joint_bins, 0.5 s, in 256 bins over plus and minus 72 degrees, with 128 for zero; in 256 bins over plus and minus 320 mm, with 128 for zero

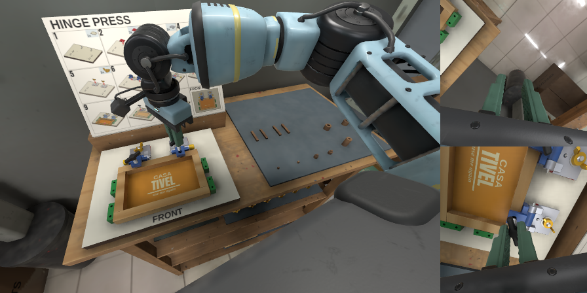R joints 134 21 -98 91 -76 87 -43, 519 -64 114, 0 0 -100, 93 37 0, 12. L joints 144 63 -82 116 -66 111 -96, 401 308 244, 0 0 -100, -42 91 0, 25. Torso joints 372. Base. Head -26 48. Camera 198 -35 422, 60 -29 -74, -44 -90 0

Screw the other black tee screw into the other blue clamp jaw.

127 128 128 128 127 127 126 1 128 128 128 128 128 128 128 58 128 128 128 128 128 128
